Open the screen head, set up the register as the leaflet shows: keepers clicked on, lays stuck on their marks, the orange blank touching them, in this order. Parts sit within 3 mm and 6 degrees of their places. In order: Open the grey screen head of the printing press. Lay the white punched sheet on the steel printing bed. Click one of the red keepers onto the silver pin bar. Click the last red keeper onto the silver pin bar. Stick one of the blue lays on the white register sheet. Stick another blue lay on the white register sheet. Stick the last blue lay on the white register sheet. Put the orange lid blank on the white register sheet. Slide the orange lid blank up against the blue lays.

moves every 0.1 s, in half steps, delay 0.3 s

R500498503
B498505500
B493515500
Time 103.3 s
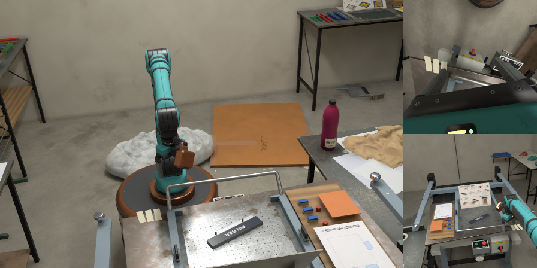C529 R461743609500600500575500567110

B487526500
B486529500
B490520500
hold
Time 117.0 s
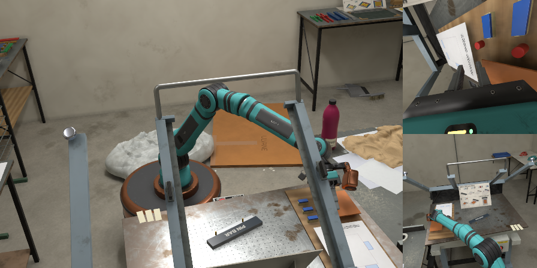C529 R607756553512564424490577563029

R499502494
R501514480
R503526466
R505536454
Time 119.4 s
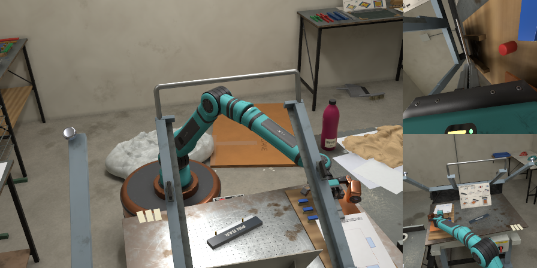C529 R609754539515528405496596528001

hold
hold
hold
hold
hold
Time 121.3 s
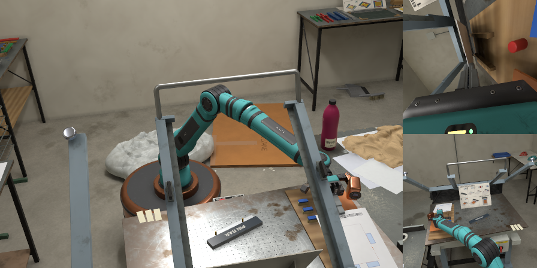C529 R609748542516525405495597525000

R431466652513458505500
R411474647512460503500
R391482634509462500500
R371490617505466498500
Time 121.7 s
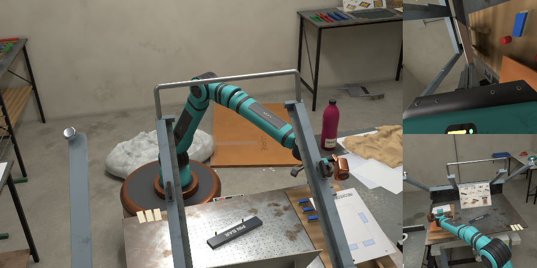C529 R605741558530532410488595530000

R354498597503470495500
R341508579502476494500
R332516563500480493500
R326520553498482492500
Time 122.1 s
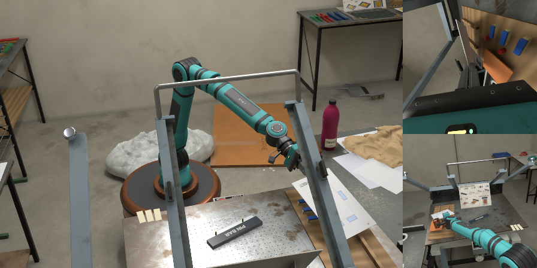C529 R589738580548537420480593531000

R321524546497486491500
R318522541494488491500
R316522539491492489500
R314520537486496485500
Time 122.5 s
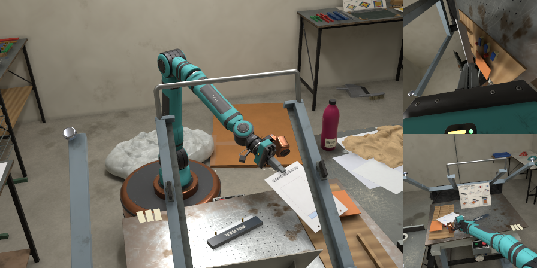C529 R564739591559534427480594528000

R314520536481502485500
R316522533478508483500
R319526531476512485500
R322542528476516485500
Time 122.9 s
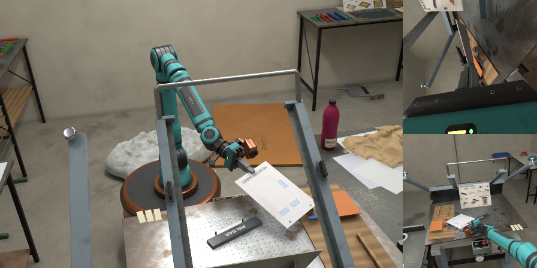C529 R535743597566527430484596523000

R329556523475520488500
R347576516478522491500
R370588511482522491500
R404586504487518494500
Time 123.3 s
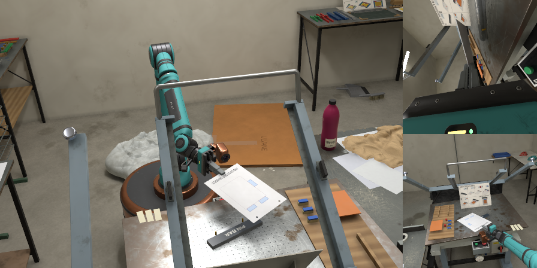C529 R507747602564513425494599512000

R436574500491514496500
R464548496
hold
hold
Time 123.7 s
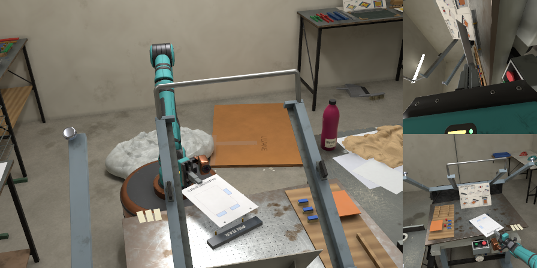C529 R486760604557502418500600502000

hold
hold
R501498503
hold
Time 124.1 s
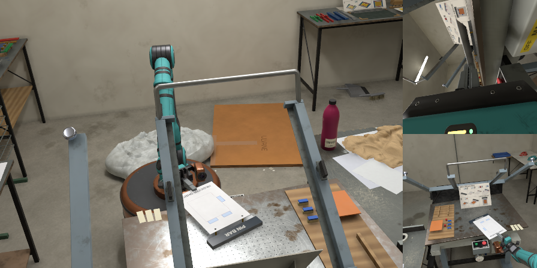C529 R481766604554499416500600499000

R502498504
R504498505
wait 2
R502496501498500499500
hold
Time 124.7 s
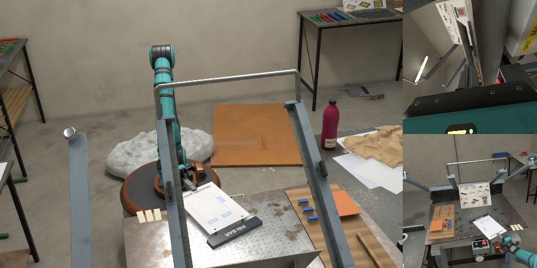C529 R481766604553499415500600500000

hold
R500504500
R501510501499500501500
R502516501
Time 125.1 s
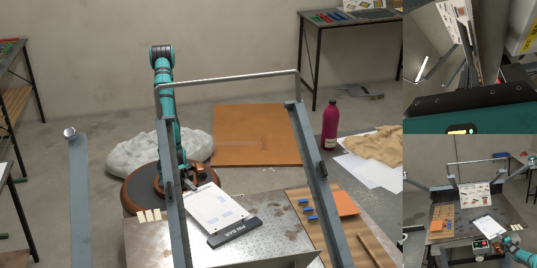C529 R482766604553499415501600499000

R502516501
R502514500500500500500
R504514500502500500500
R502512498502500502500
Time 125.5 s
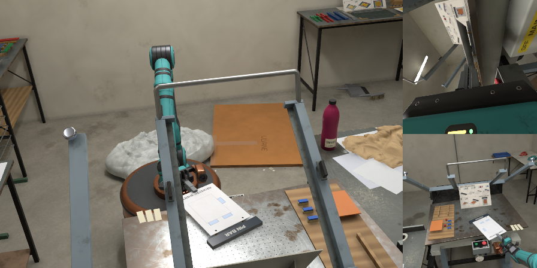C529 R482768604553499415500600499000

R498510498504500502500
R496506499504500503500
R497504502
R500502504
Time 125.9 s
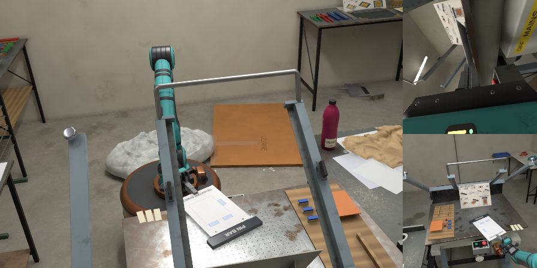C529 R482771604553500415500600499001

R503502506
R504500504
R504502502
R503502500499500498500
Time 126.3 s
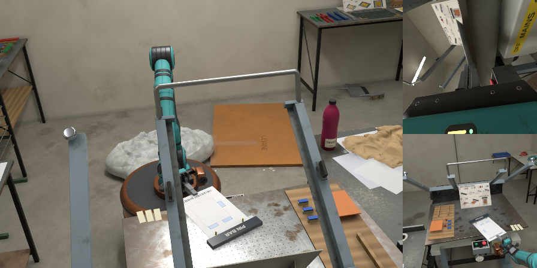C529 R482772604553502415499600501000

R498502501
hold
R499500501497500500500
hold
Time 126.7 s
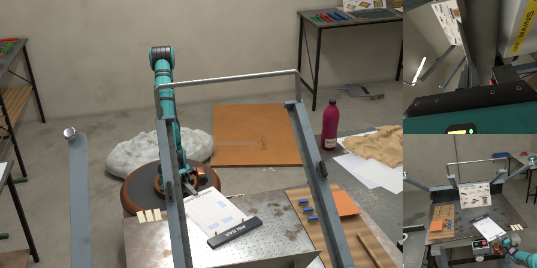C529 R482772604553501415499600501000

hold
R499498501500500500500
R499496503
hold
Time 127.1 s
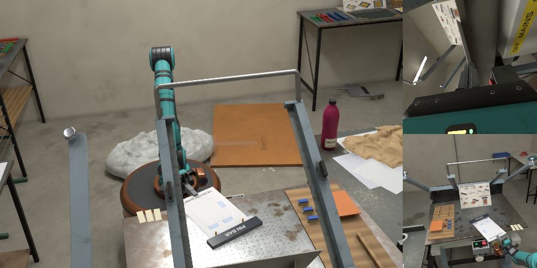C529 R482773604553500415500600500000

hold
R501498502500500500514
hold
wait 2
R493496513
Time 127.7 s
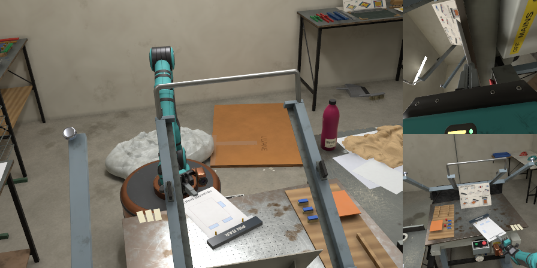C529 R482773604553500415500600500007

R483496529
R480492540500502500500
R488484540501504501500
R511468521504506505505
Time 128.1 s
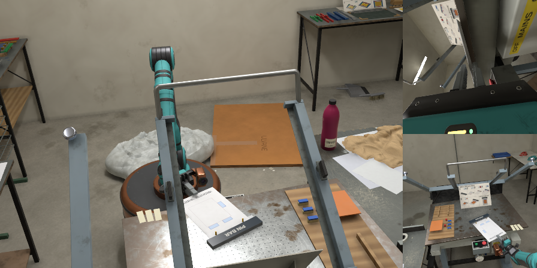C529 R481773605553500415500600500015

R538450499508510506500
R569432479514514506500
R593416464521518505500
R612412458530518503500
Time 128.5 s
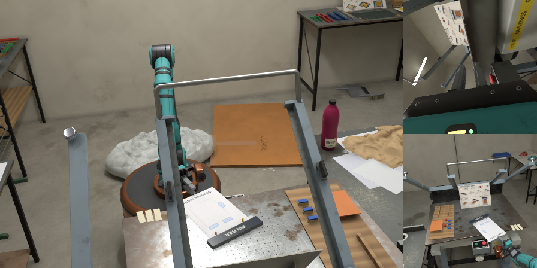C529 R480770609552502414499600501020

R623412454538516501500
R634424452545512498505
R643438449550508496500
R651454447557506497504
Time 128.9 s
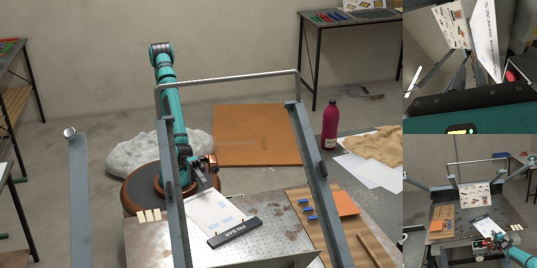C529 R494758603543513411497599513020

R655470446560508497500
R659488447564510499503
R664506450566510502500
R667518451570508503500
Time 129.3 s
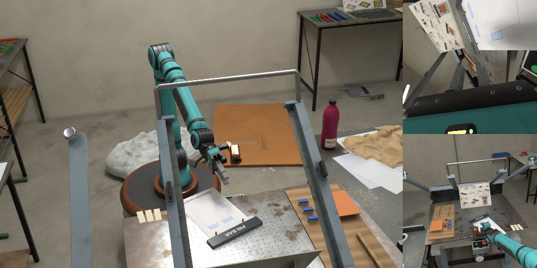C529 R517749594538537415500592540027

R667526451572504502500
R665528453576500499505
R664528456576496497500
R661526458574492495503
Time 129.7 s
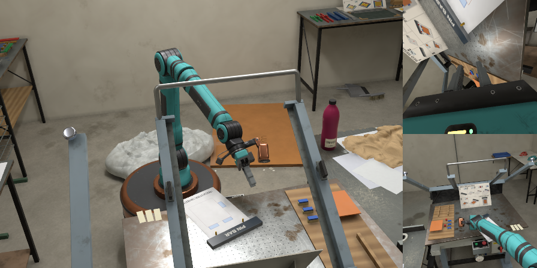C529 R542750585533565432502572570030

R655524459570486494500
R645520462566482492500
R628516466558478489500
R606512473548480488500
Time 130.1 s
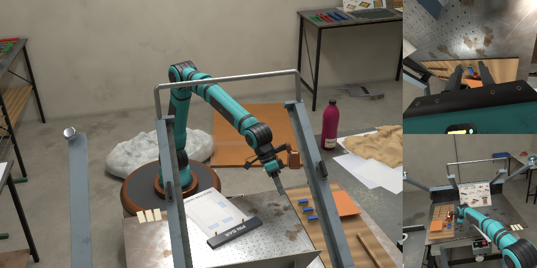C529 R568755578534587464502538592038

R579508479534482489500
R555504485525486491505
hold
R512498497506496497497
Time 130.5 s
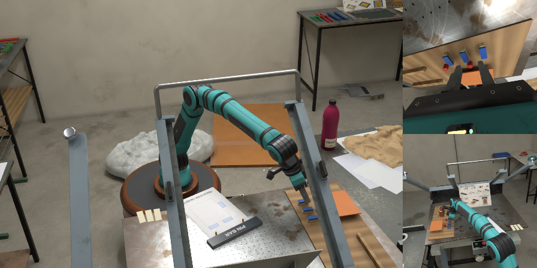C529 R589758572541591498492506599038

hold
R500496502500500500500
hold
hold
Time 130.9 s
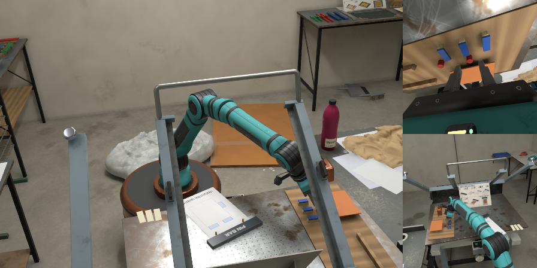C529 R593758571543590505488500599040

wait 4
R500496500
hold
hold
R498496502
hold
hold
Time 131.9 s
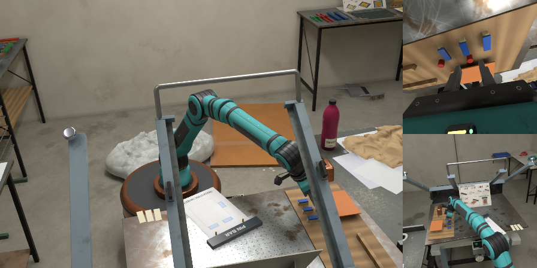C529 R593758571542590505488500599040

R505510505
R513526506
R521542507
R526552505
R524550505
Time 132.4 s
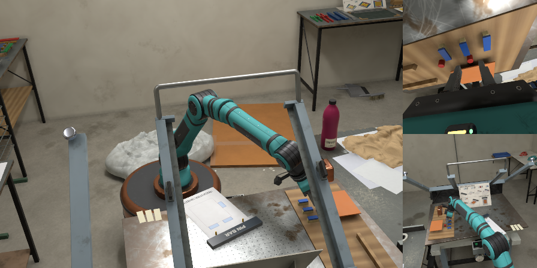C529 R593758571543590505488500599040

R520542504
R514524504
hold
hold
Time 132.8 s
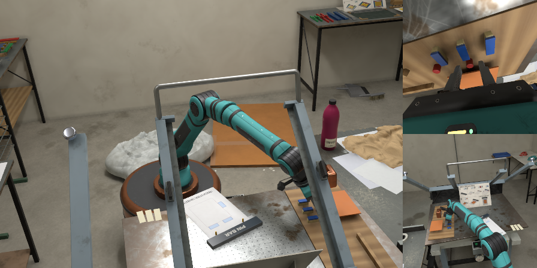C529 R597766571542590505488500599040

hold
R500498504500500500460
hold
hold
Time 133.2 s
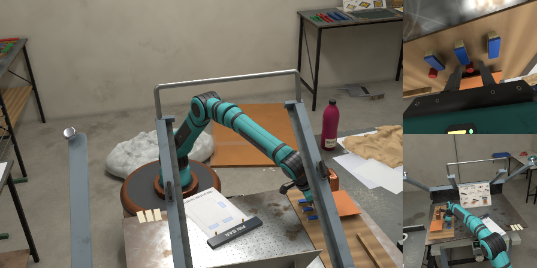C529 R598769571543590505488500599040

hold
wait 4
R498476500
R492456499500504500500
R470440495500512500500
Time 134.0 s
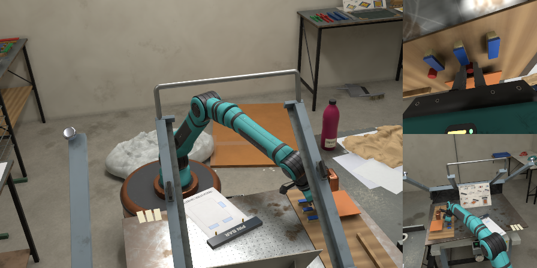C529 R598769572542590505488500599017

R445436488500522500500
R410440477500534500500
R380446468498542500500
R357460463498550500500
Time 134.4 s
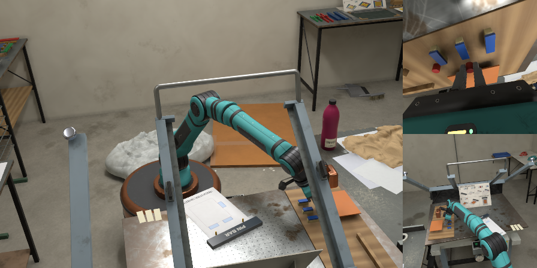C529 R595762571543590503493500600017

R342474460498554500500
R335488459500556500500
R332496458500556500500
R329498456499556502500
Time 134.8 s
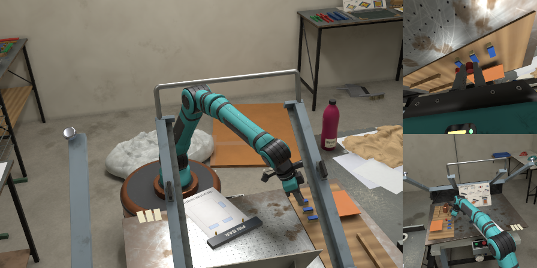C529 R575756565543590492518500598017

R331500457499556503500
R331500458499558503500
R331502459499556503500
R329508459498556501500
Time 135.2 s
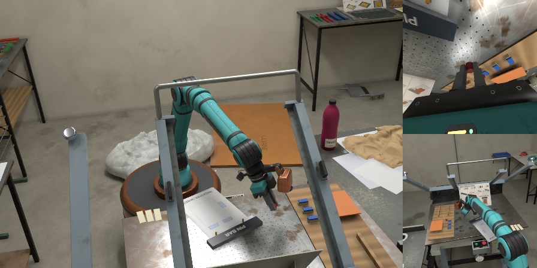C529 R548755558538590480547500588017

R333514461498554501500
R348526466498548501500
R370534470500540503500
R399536477500528503500
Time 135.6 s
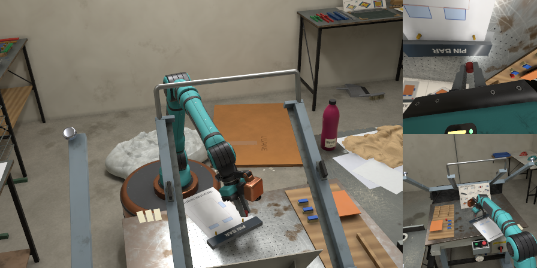C529 R525756552532590471569500573017

R427532484499520502500
R457520492499512502500
hold
hold
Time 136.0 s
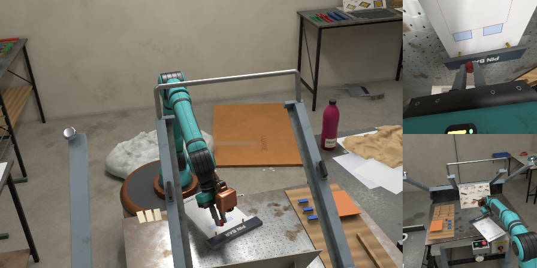C529 R505762547524590465582500557017

R499498502
hold
hold
R499506502
R500516500
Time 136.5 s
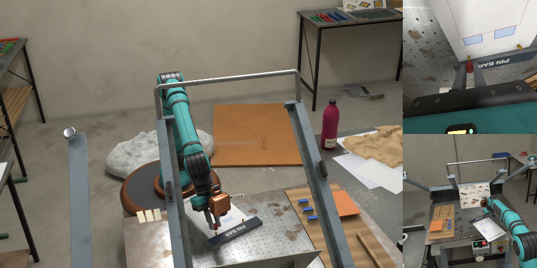C529 R501764546523590464585500553017

R500522500
R502522501
R501522503
R500524504
R501528503
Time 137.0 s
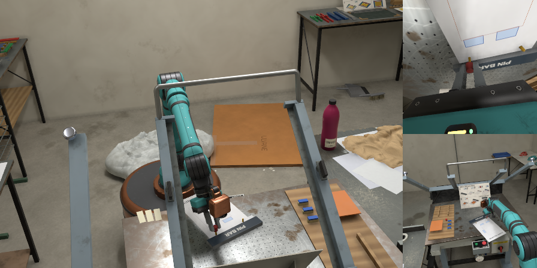C529 R501766545523590464585500553017

R500524500
R500514500
hold
hold
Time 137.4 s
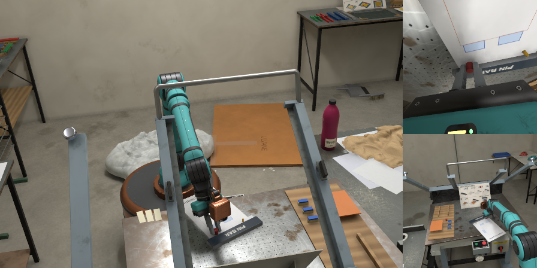C529 R501771546523590464585500553017

R499502502
R499494502
hold
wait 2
R499492502500500500518
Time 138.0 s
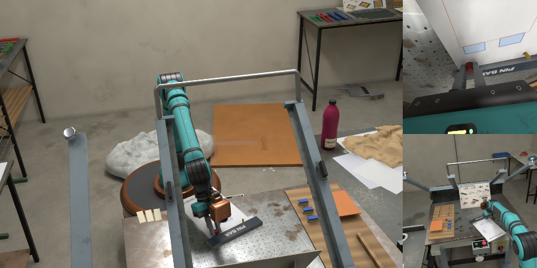C529 R501771546523590464585500553017

hold
R499494502
hold
R501494503
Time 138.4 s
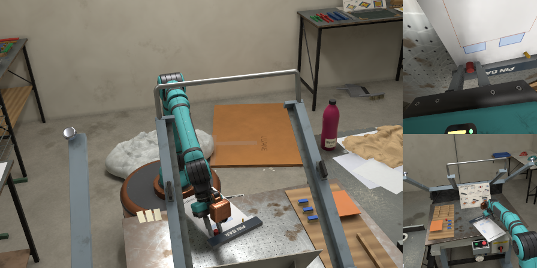C529 R501770545523590464585500553035

R501474506
R506452509
R530432512498500499500
R564424515
R606428515
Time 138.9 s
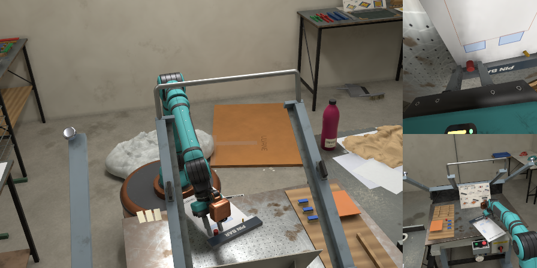C529 R501769546523591464585500553035

R640440515500498500504
R663458515498496499500
R675472516
R677484516498496499500
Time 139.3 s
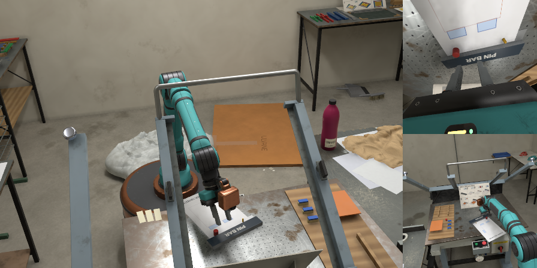C529 R511758547523590464584500554035

R680490517498496499500
R680494517
R681498517499496497505
R681504517499496497500
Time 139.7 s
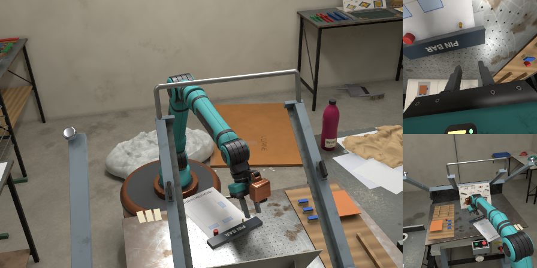C529 R538754549524590464584500555039

R679510517499496497497
R670514517497496498500
R657518516
R627518513
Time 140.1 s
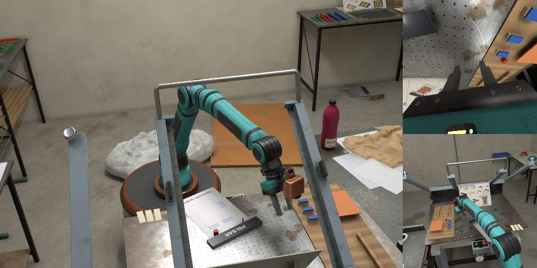C529 R570755552525590464582500557041

R595514511
R559508507
hold
hold
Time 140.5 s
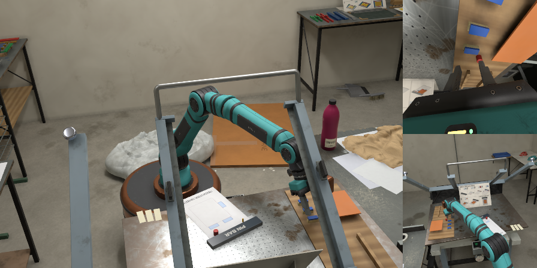C529 R591757553525589463582500558041

hold
hold
R502510497
R507524490
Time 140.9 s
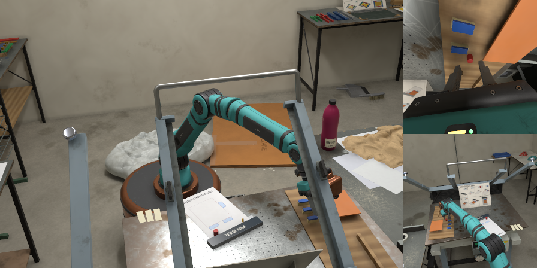C529 R596758554526589463582500558041

R512542484500498500500
R514550480
R514548480
R512538487
R509524491
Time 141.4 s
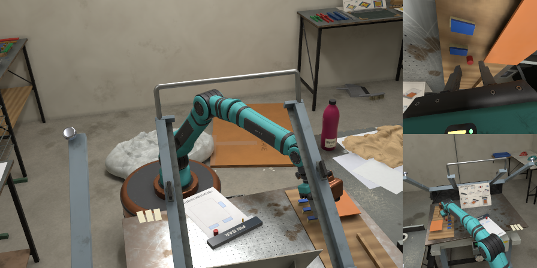C529 R597763552526589463581500558041

hold
hold
hold
R499498502500500500460
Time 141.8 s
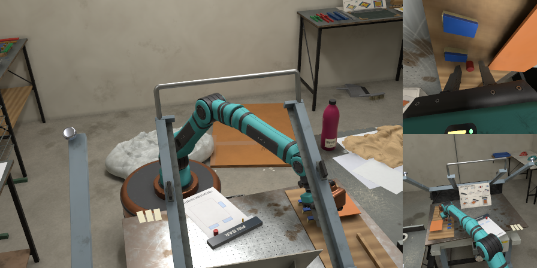C529 R599769550526589463581500558041

hold
hold
R499496502
hold
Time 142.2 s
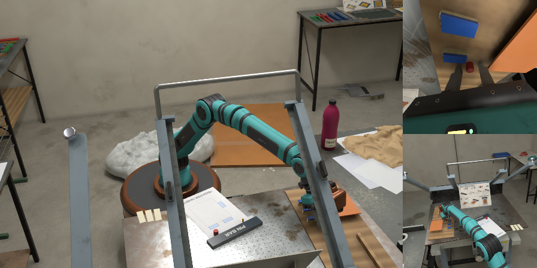C529 R599770549526589463581500558018

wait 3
R498478503
R490458503
R465438507
R435432512500502500500
